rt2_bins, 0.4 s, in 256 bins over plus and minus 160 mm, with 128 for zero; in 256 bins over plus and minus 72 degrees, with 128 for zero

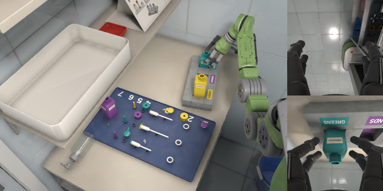R 469 -680 939, 48 13 -87, -25 97 0, 66, tips 18 -41 146, 18 41 147, -18 41 146, -18 -41 146. L 468 359 809, 0 0 -100, 0 -100 0, 126, tips 18 74 147, 18 -74 147, -18 -74 147, -18 74 147. Base. Camera 189 321 1873, 37 -52 -77, -86 -51 -7

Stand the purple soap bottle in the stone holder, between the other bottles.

0 115 135 163 128 128 127 114 128 126 128 128 130 127 128 130 128 128 127 128 128 128 128 128 128 128 0 128 128 128 128 128 128 128 128 128 128 128 128 128 128 128
